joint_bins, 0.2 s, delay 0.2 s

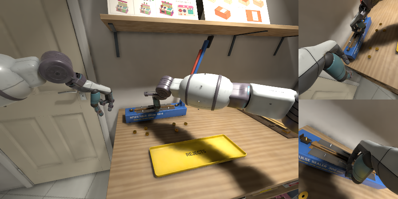R joints 131 20 -96 90 61 -62 60, 861 119 75, 6 2 -100, 94 32 6, 0, tips 24 50 132, 27 70 134, 8 55 79. L joints -22 99 73 127 84 -67 33, 627 341 180, 0 -1 -100, -96 27 0, 14, tips 21 -34 153, 23 -83 154, 8 -54 93. Torso joints 288. Base. Head 14 26. Camera 265 22 448, 87 22 -44, 24 -97 0

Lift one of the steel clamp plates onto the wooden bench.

131 128 125 128 131 130 128 0 128 128 128 128 128 128 128 128 128 128 128 128 128 128 128 128 30 128 128 128 128 128 128 128 128 128 128 128 128 128 128 128
